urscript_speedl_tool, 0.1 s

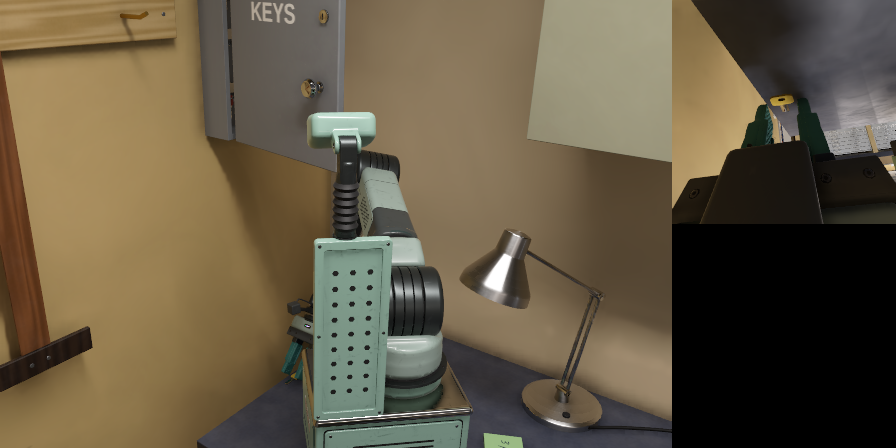R -83 859 1241, -38 76 -52, 81 0 -59, 29. Camera 877, 1 36 93, 100 -2 0

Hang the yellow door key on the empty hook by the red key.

speedl(in_tool([0.000, 0.000, 0.000, 0.00, 0.00, 0.00]), a=5)
rq_move(208)
